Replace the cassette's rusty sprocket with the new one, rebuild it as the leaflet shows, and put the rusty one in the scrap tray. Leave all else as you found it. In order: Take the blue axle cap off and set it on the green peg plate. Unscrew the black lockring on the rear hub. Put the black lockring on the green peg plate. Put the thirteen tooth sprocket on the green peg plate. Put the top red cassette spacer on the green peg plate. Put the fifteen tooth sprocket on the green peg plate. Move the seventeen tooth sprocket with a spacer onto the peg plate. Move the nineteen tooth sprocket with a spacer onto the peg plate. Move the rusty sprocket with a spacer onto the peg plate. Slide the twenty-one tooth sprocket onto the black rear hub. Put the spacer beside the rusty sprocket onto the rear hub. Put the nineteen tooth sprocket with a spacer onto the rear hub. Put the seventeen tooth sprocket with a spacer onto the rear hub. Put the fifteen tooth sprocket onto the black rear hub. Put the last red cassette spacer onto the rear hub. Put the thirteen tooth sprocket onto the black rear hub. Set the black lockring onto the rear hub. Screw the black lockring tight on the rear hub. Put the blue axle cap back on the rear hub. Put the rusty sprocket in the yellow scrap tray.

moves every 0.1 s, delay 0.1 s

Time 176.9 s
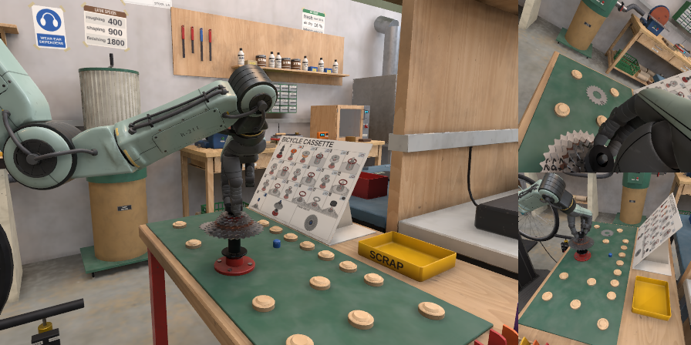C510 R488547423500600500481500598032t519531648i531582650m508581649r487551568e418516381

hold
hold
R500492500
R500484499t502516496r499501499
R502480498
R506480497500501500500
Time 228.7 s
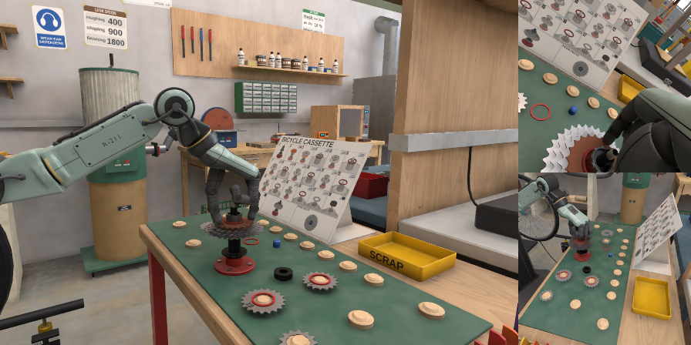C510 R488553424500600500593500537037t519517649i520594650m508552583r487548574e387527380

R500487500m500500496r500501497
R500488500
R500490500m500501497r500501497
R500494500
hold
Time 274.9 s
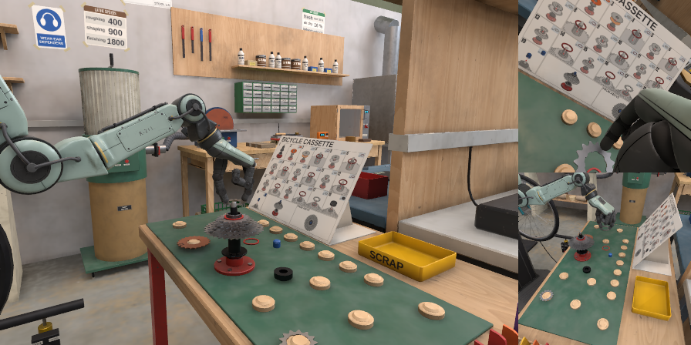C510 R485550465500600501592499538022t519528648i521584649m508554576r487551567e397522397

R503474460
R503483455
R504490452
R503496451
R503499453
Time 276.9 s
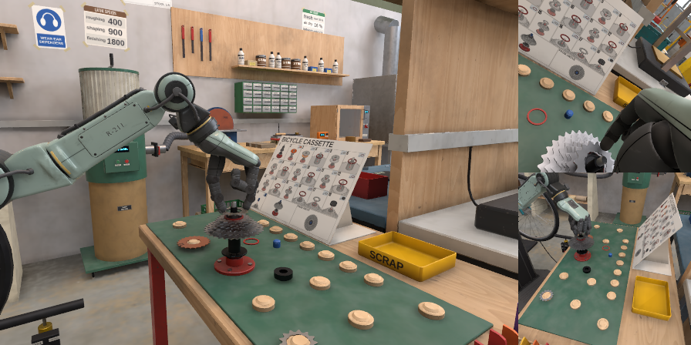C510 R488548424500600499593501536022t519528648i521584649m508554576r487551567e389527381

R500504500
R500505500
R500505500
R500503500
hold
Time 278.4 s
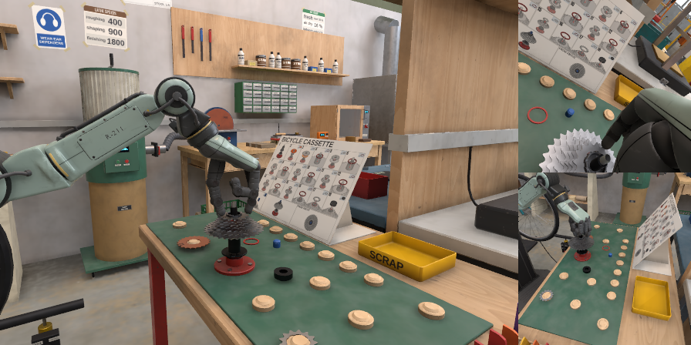C510 R488549424500600499594501535027t519524649i519588650m508552587r487549579e389527381

R500483500t500500499m500501502
R500486500t500501500i500499500
R501490500
hold
R500499500
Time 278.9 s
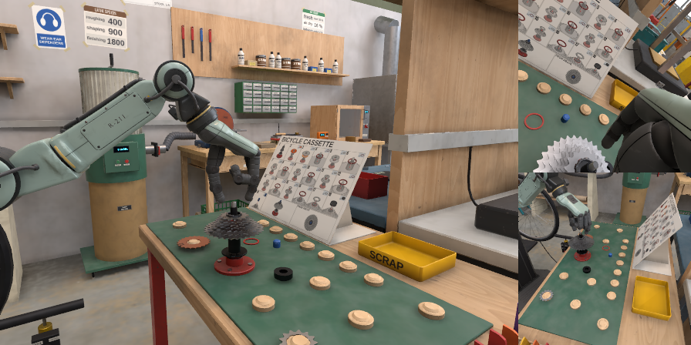C510 R488542424500600499594501535027t519525649i519588650m508552589r487549580e392526382

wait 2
Rt500499500i500501500
Rt500491501i500510501
Rt500478502i500524501
Rt500472500i500527499
Rt501473497i501524497
hold
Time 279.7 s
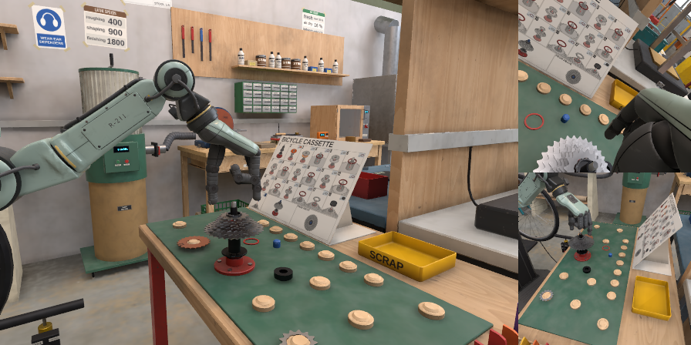C510 R488542424500600499594501535065t519499650i519615651m508552589r487549580e392526382

hold
Rt500497499
hold
hold
R500500501t499503501i499497501
R501500506t499508501i499492501
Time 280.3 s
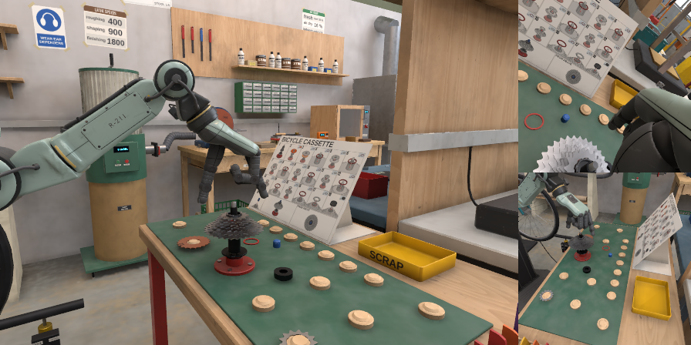C510 R488542424500600499594501535082t520487648i520624649m508552589r487549580e392526382

R503500513t500511501i500489501
R506501523501500500500t500512500i500489500
R508503532502499500500t500511500i500491500
R509508540502499501500t500511500i500491500
R510513544502500501500t500509499i500490496
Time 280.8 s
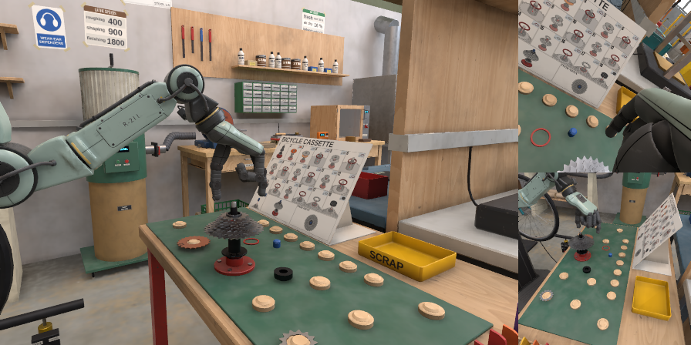C510 R491544436499600501593501536057t519504649i519608650m508553589r487549580e395525386

R510520542502500500500t500510493i500489490
R509528537503500500500t501511485i501490486
R507537529503500500500t502510483i502491485
R504543520503499500500t502507488i502492491
R502544512503499499500t501507494i501497496
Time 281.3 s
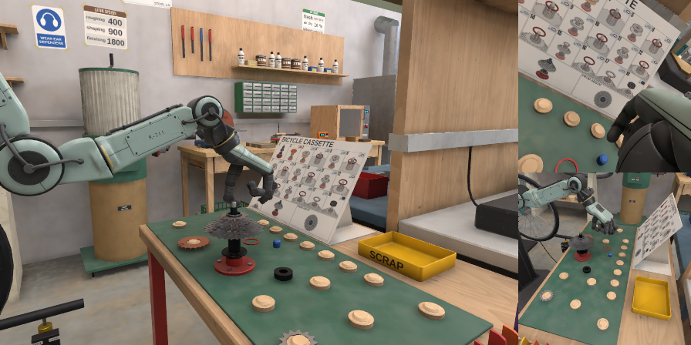C510 R496562457496600504593502537029t522523631i522588631m508553589r487549580e401522394

R501542506503500499500t500504498i500497499
R500537502t500501499i500498500
R500530499502500500500t499496502i500500499
R500521499t500498500i500502500
R500513499
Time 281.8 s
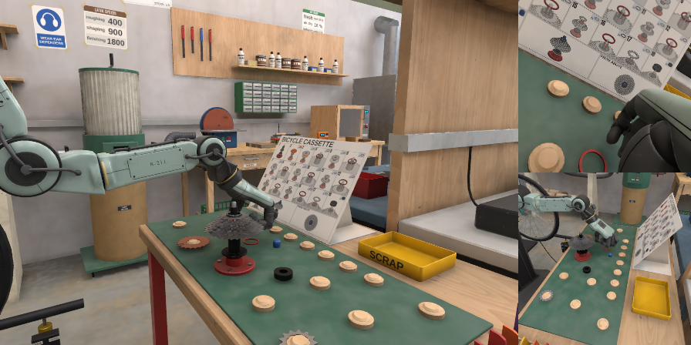C510 R497580459496600507593501537027t521524630i522587630m508553589r487549580e400522393

R499507499
hold
hold
hold
R501504501
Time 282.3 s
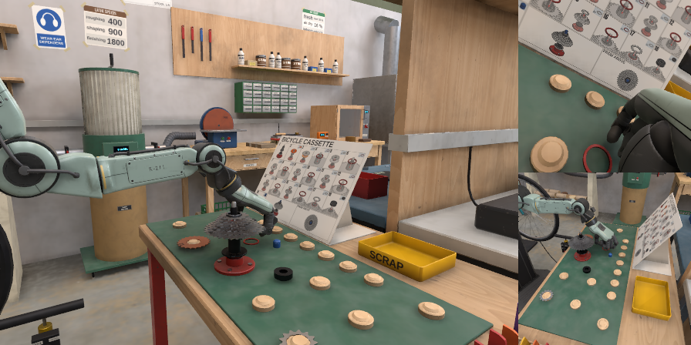C510 R496582459497600508593500537027t522524629i522588630m508553589r487549580e399522393

R501509501
R501509501
R501506500
R500503500
hold
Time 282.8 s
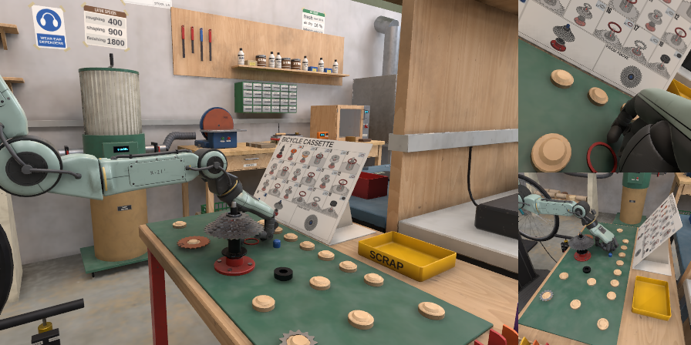C510 R497585459497600508593500537027t522524629i522587630m508553589r487549580e400522394

Rt501502500i500498500
Rt500506500i500495500
Rt501509500i501492501
Rt500510500i500495501
Rt500502500i500499500
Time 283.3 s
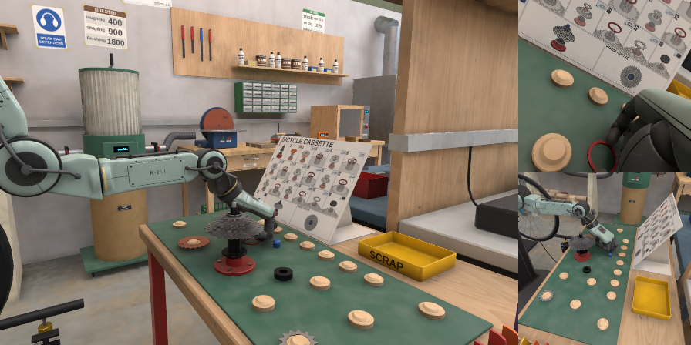C510 R497585459497600508593500537020t522529630i523583631m508553589r487549580e400522393

Rt500500498i500497498m500500499r500500499
Rt500501497i501495497m500500496r500500496
hold
R500497500t501504499i501495499m500500496r500500496
R500492500m500500496r500500497
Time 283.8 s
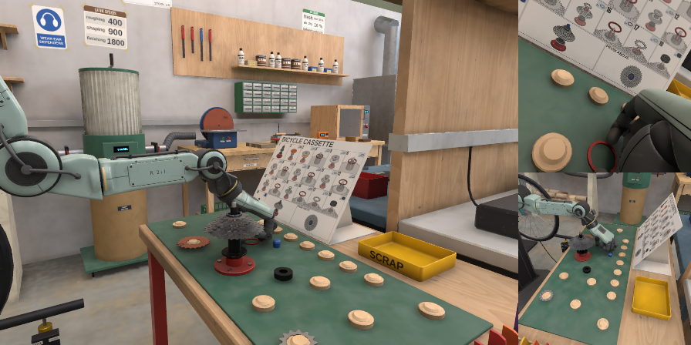C510 R497585459497600508593500537020t522529629i523583630m508553585r487549575e400522393

R500486500t500504499m500500496r500500497
R500480500m500500496r500501497
R500470500
R500460500m500500496r500501497
R500453499
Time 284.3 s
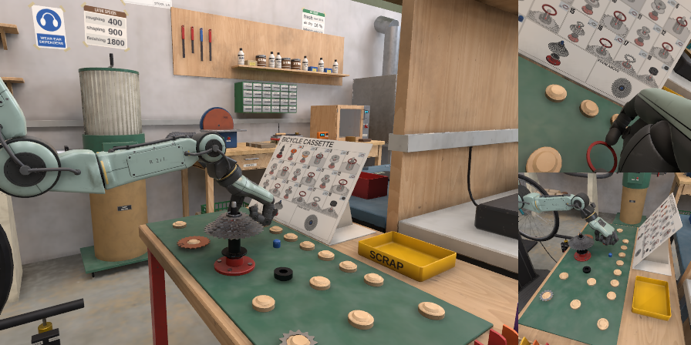C510 R497571459497600508593500537020t522528629i523583631m508553579r487550571e400522393

R500449496m500501497r500501497
R498450487
R495454477
R492465465r500501499
R490477455
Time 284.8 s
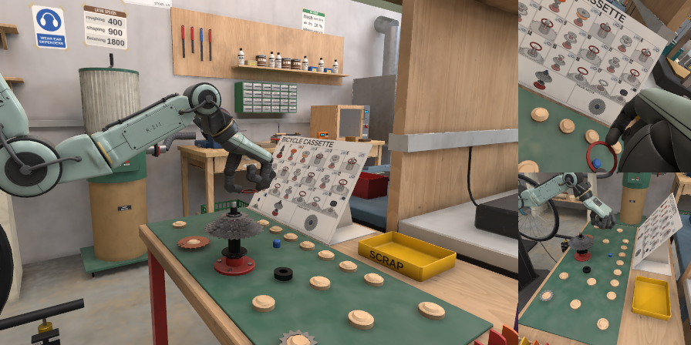C510 R494546449497600508593499537021t522528629i523583631m508554576r487551568e400522391

R489489451500500501500
R489496452
R491503459
R493508468
R496516480
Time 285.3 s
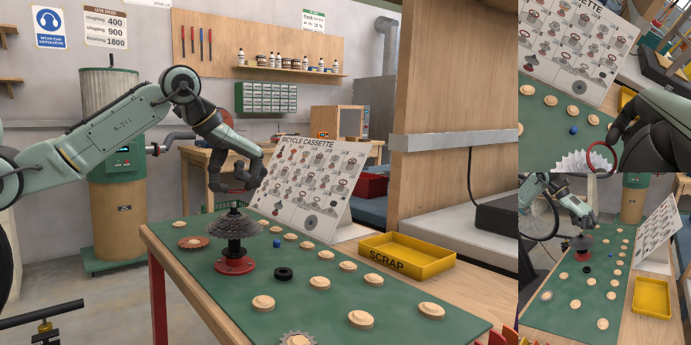C510 R489544426497600509593499537021t522528629i523583631m508554576r487552567e391526381

R498522490
R499520496
R499514499
R500507500
hold
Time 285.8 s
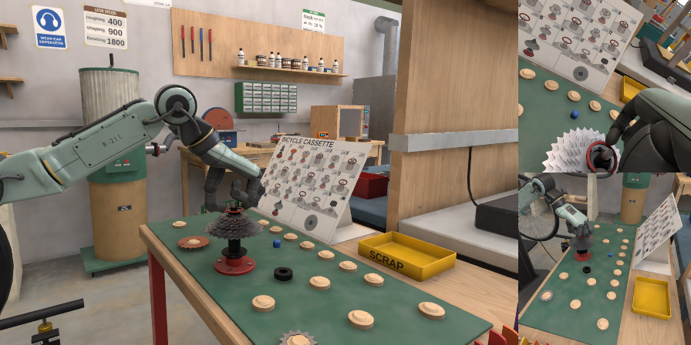C510 R488553423496600508593500537021t522528629i523583631m508554576r487552567e387527379

hold
hold
R500500499503500500500
R501501498505500500500
R501502498
R500503500501500501500
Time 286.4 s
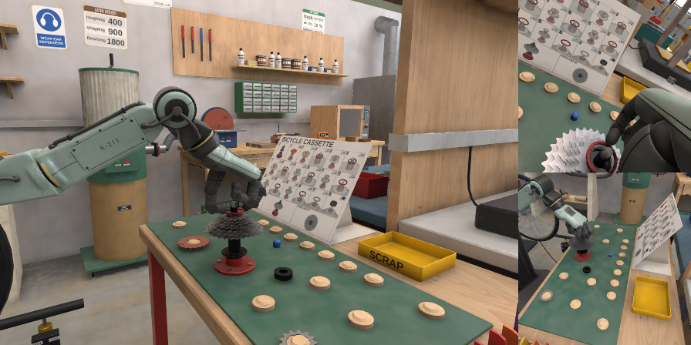C510 R488553423497599512593499537021t522528629i523583631m508554576r487552567e387527378

R500504500
R500505500
R499505500
hold
R500501500
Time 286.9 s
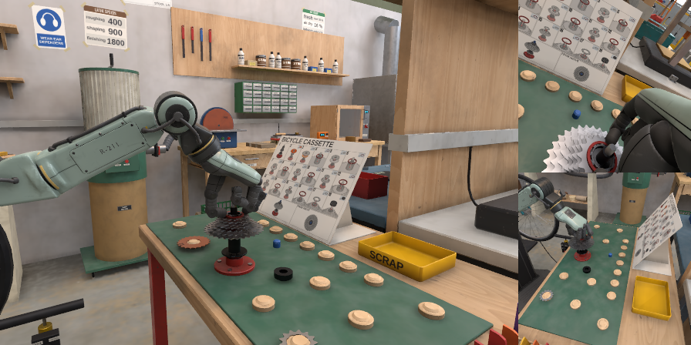C510 R488555423496599513593499537020t522529629i523582630m508554576r487552567e386527378

hold
R500501500
Rt500503499i500496499
Rt500501500i500499500
Rt500499500i500501500
hold
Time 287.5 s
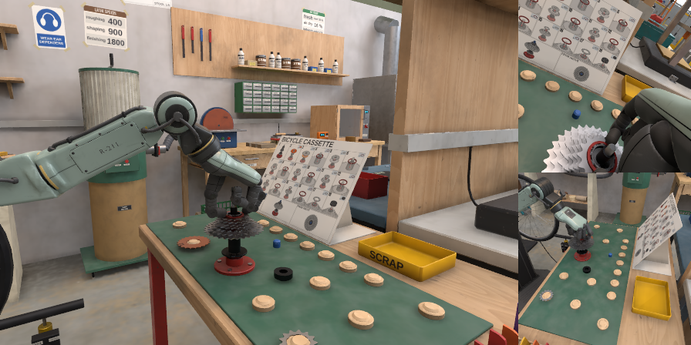C510 R488555423496599513593499537021t522529629i523583631m508554576r487552567e386527378

R500499500t500498500i500501500
R500492500t500498500i500502500
R500483500t500496500i500505500m500500501r500499501
R500476500t500497500m500499506r500498506
R501474500i499502500m500498509
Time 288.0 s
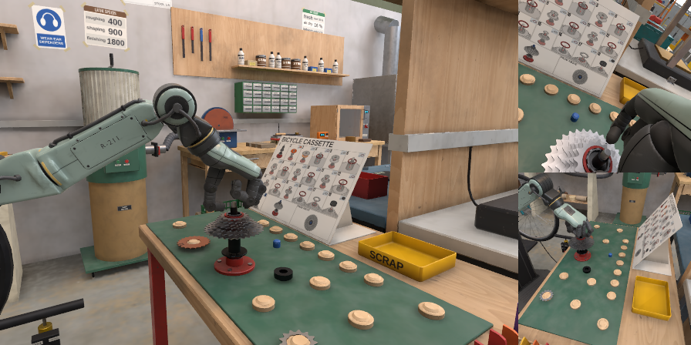C510 R488549423496599513593499537027t522524629i523587630m508553578r487550569e388527379

R501480500m500499509r500499507
R500488500m500500507r500499506
R500494500r500499505
hold
Rm500500501r500500502
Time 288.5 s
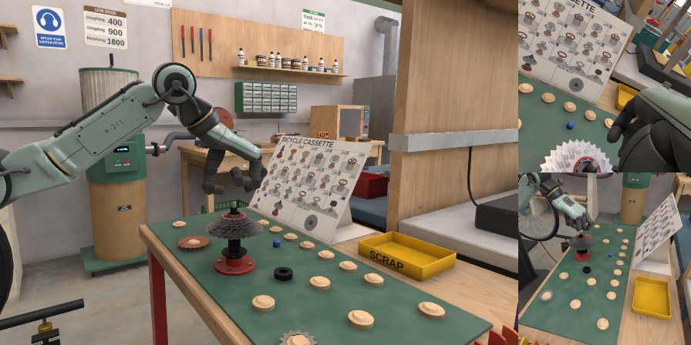C510 R488542423496599513593499537027t522524629i522588630m508552589r487548579e391526380

hold
Ri500501501
Rt500497506i499506508
Rt500486516i497518517
Rt500474519i498529516
Rt499471511i499527507
Rt498478502
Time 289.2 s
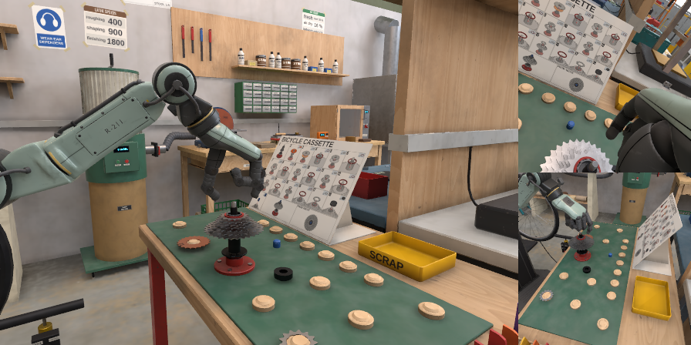C510 R488542423496599513593499537062t522503648i519615649m508552589r487548580e391526380

Rt498489499i501506499
hold
Rt499499500i500501500
hold
hold
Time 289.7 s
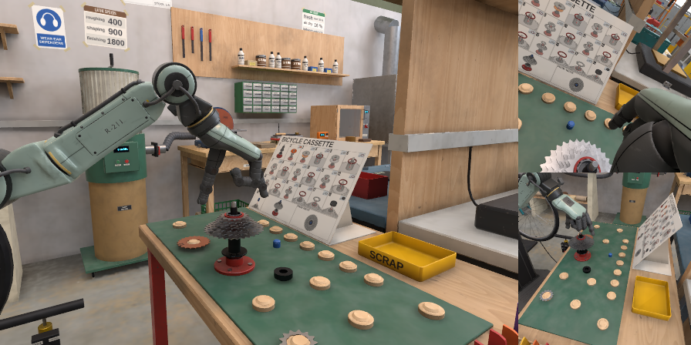C510 R488542423496599513593499537083t520487648i520626648m508552589r487548580e391526380

R501494498t500503501i500491502
R502490494t500507501i500488502
R506492485499500499500t500510501i500490501
R511496476t500510500i500492500
R515498467499499500500t499510500i500492500
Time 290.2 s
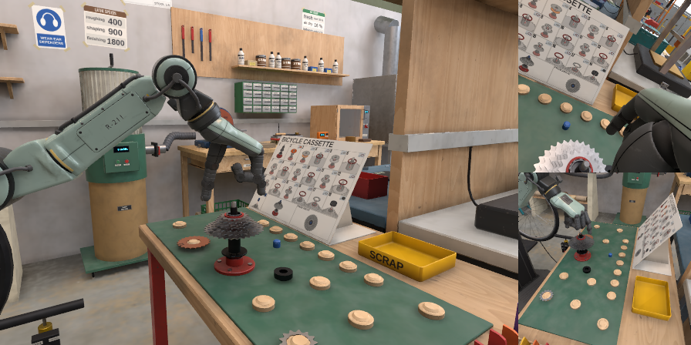C510 R490539418497599512593499537067t520496649i520613650m508552589r487548580e394526379

R518500459498499500500t499510500i500490500
R520500456498500500500t500510500i500490500
R520500455498500499500t500511500i500490500
R520500454497500499500t500510500i500490500
R520500454497500499500t500510500i500489500
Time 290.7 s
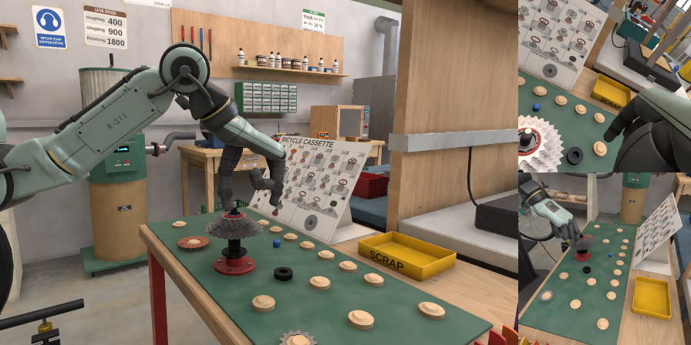C510 R501539395497600509593499538043t519512649i520597650m508552589r487548580e402523373

R520502454t500510500i500489500
R520506455498500499500t500510500i500494500
R519513457497500499500t500510500i500495500
R518521460497500499500t500501499i500495499
R515530467497500499500t501506499i502488498m500500497r500500497
